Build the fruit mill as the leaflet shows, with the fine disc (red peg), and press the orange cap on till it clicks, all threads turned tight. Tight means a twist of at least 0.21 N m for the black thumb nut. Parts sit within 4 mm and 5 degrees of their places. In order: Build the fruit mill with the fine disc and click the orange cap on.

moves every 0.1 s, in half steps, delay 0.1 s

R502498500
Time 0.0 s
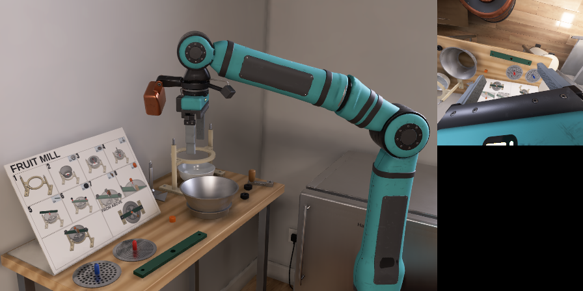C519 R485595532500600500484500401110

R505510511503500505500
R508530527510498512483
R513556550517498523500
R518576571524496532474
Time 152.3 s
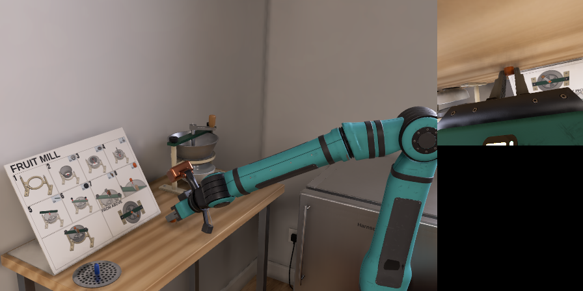C519 R463672586439561550437500422019

R502452502
R505416511500502502500
R507388523500504500500
R509374538500506500500
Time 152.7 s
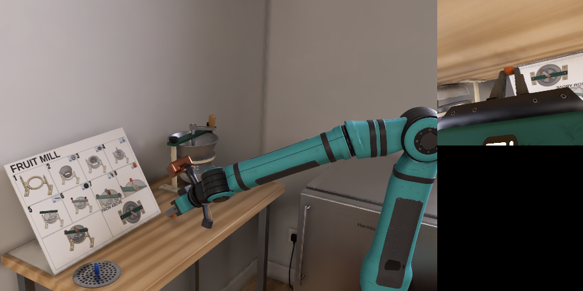C519 R463666586439561550437500422019

R511368552
R513372564500504500500
R516374573
R517378579
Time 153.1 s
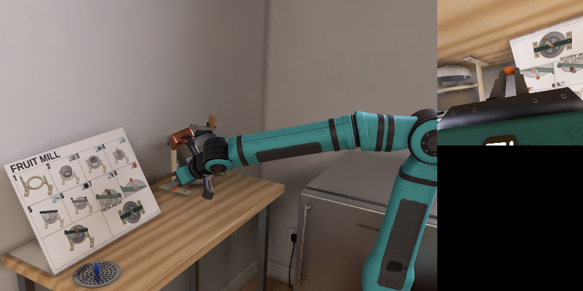C519 R464645594440562551435500424019

R518382585502502502500
R519388592
R519392596502504502500
R520396600
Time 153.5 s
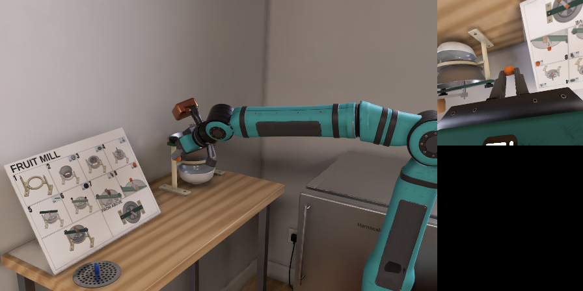C519 R467626608440562551435500424019

R520400604
R521408610500504500500
R522414614
R525424621
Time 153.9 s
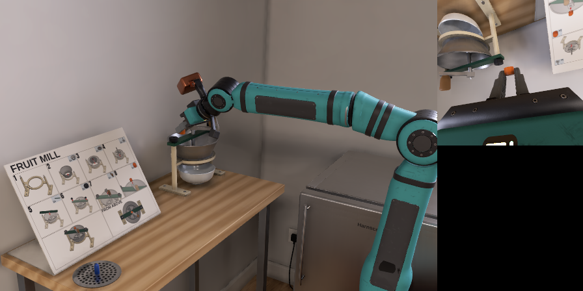C519 R470610625441562552434499425019

R526438627502504500500
R526462633502504500500
R525490635502506500500
R522524626502506500500
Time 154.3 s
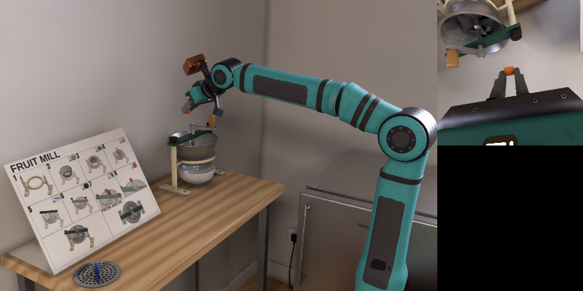C519 R473599645442562553432499426019

R521554610502506500500
R515568577
R512568544
R506546517
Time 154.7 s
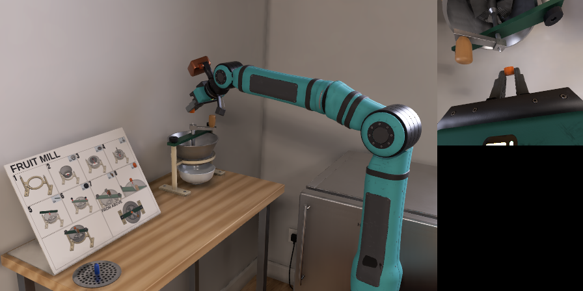C519 R476606665444562555430500428019

R504524503
hold
hold
hold
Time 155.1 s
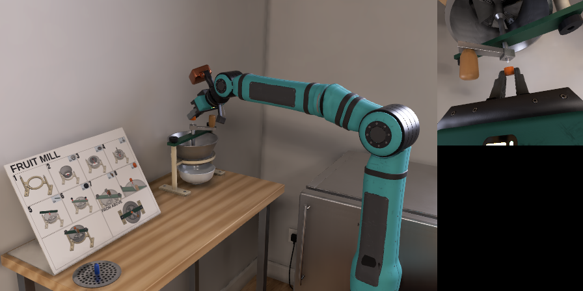C519 R476612667444561555430500429019

R502498498
hold
R503498496
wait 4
R501500496
R501506496
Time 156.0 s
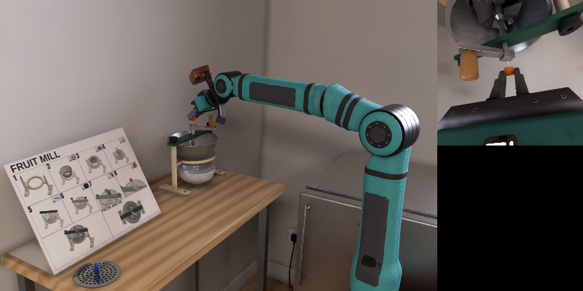C519 R476612667444561555430500429019

R501510496
R502512498
R502512498
R502512498
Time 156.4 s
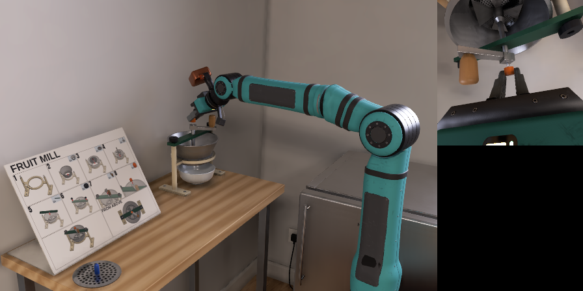C519 R476614667444561555430500429019

R503512496
R503510496
hold
R500502498
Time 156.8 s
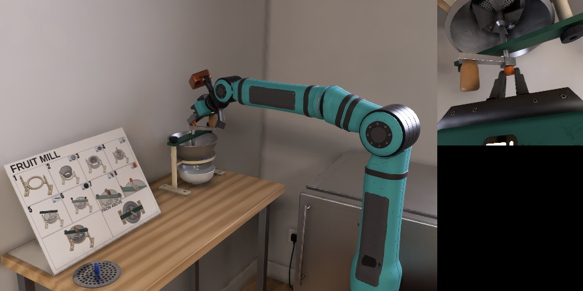C519 R476616667444561555430500429019

R500496498
hold
hold
hold
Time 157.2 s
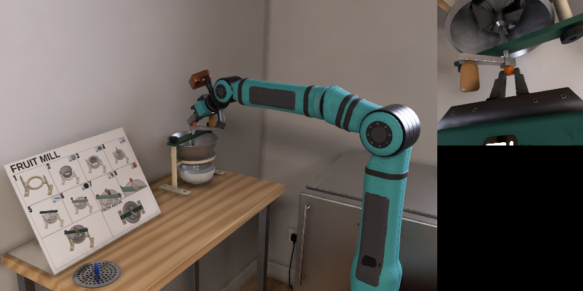C519 R476616667444561555430500429019

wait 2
R502502498
R500508498
R500514500
R498520500
R498524502
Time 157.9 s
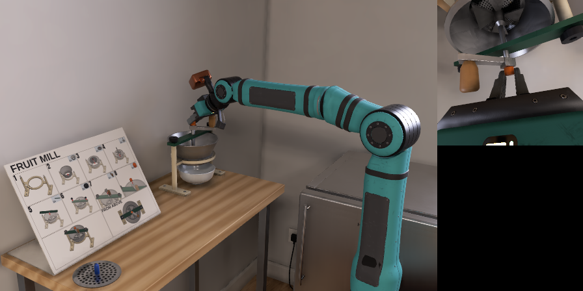C519 R476616667443561556430500429019

R498530502
hold
hold
hold
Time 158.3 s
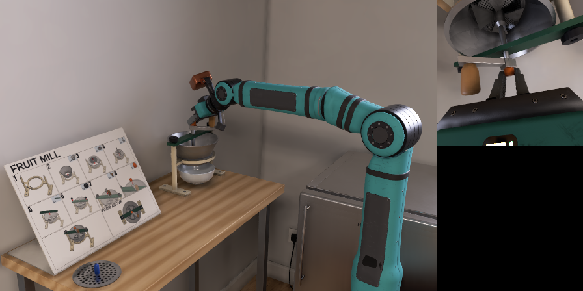C519 R476617667443559556430500429019

R498516502
R500508500
R500500498
R502494498
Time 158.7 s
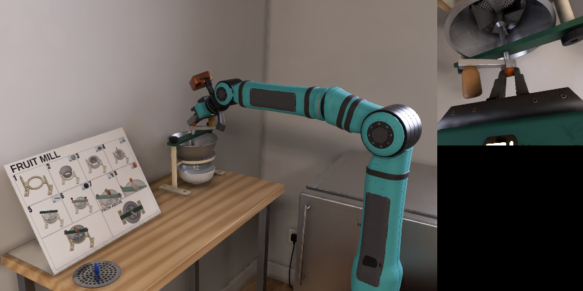C519 R476617667443560556430500429019

R502492498
R503492496498500500519
hold
hold
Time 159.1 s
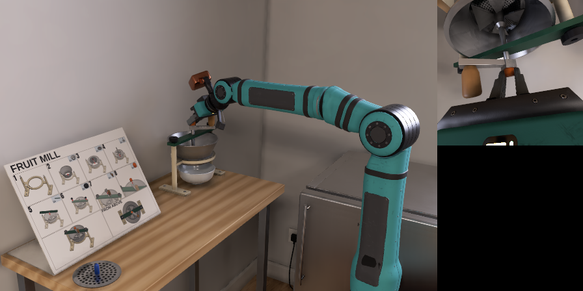C519 R476617667444561555430500429019

hold
R505494497
R512480490
R521460479500500500506
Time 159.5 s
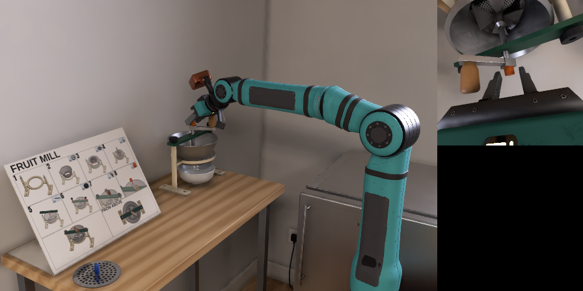C519 R476616667444561555430500429038

R538440461
R552430445500500500513
R566434431
R574446422502500500503
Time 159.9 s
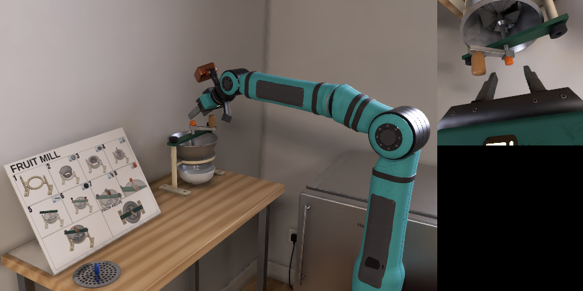C519 R482608661444561555430500429057

R578460420
R575468424
R563474438
R547480454
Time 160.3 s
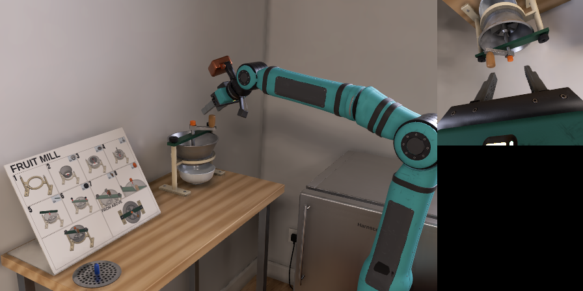C519 R495601648443561556430500429060

R528486474
hold
hold
hold
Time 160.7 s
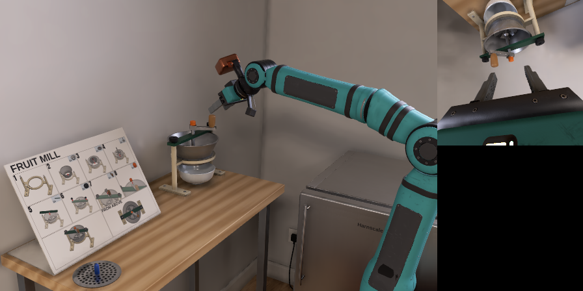C519 R499599644444561556430500429060

hold
hold
hold
hold
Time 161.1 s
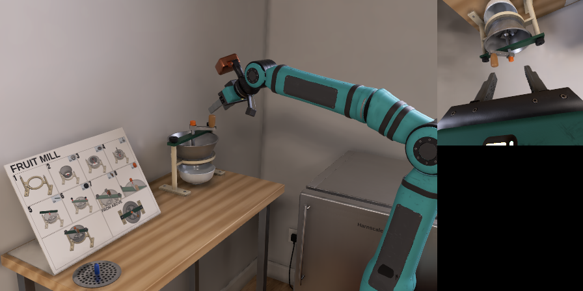C519 R499599644444561556430500429060

hold
hold
hold
hold
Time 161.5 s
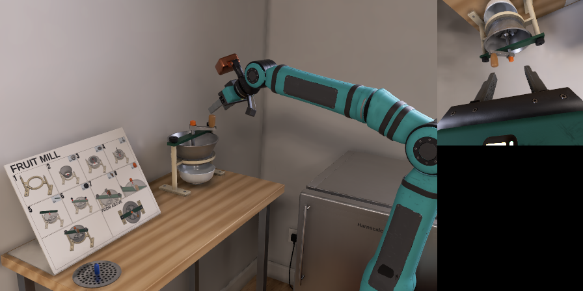C519 R499599644444561556430500429060

done
